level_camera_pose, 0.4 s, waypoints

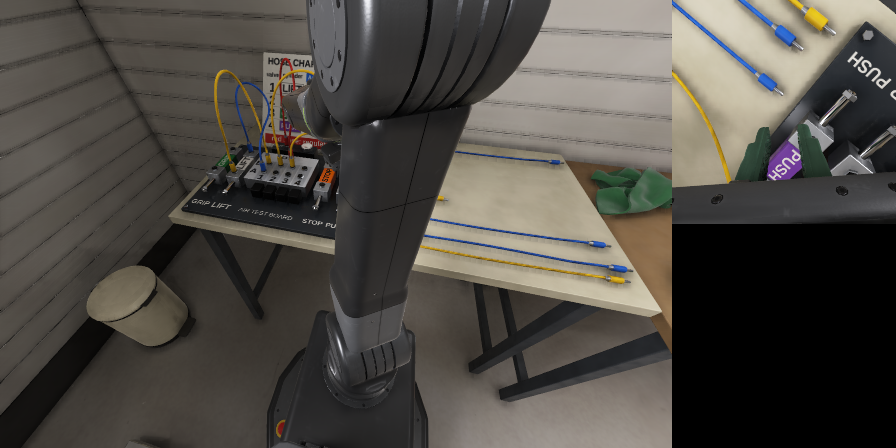R 51 405 522, 26 96 7, -85 26 -46, 26. Base. Head 13 48. Camera 506, 0 74 67, 100 0 0
R513601380526596507415526454026 B500500500 E500500

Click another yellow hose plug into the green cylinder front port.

R545602380543589483434518427026
